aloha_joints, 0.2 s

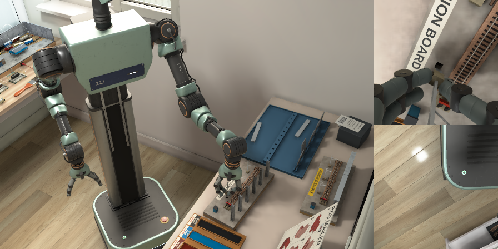R joints -49 1 107 0 -58 -90, 99 -241 670, 0 0 -100, -1 100 0, 126, tips 0 -75 146, 12 74 147, -12 74 147. L joints 30 4 67 11 -96 -131, 577 243 844, 1 -13 -99, 64 76 -9, 10, tips 0 11 144, 12 -11 145, -12 -20 147. Torso joints 782. Base. Camera 1527 -370 2139, -70 33 -64, 46 89 -4
[0.524, 0.076, 1.162, 0.198, -1.678, -2.287, 0.08, 0.000, 0.011, 0.144, 0.012, -0.011, 0.145, -0.012, -0.020, 0.147, -0.854, 0.010, 1.861, 0.005, -1.010, -1.575, 1.00, 0.000, -0.075, 0.146, 0.012, 0.074, 0.147, -0.012, 0.074, 0.147, 0.782, 0.000, 0.000, 0.000]

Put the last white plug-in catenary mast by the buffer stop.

[0.522, 0.075, 1.147, 0.197, -1.658, -2.289, 0.00, 0.000, 0.008, 0.143, 0.012, -0.006, 0.142, -0.012, -0.020, 0.147, -0.854, 0.011, 1.861, 0.006, -1.010, -1.575, 1.00, 0.000, -0.075, 0.146, 0.012, 0.074, 0.147, -0.012, 0.074, 0.147, 0.782, 0.000, 0.000, 0.000]
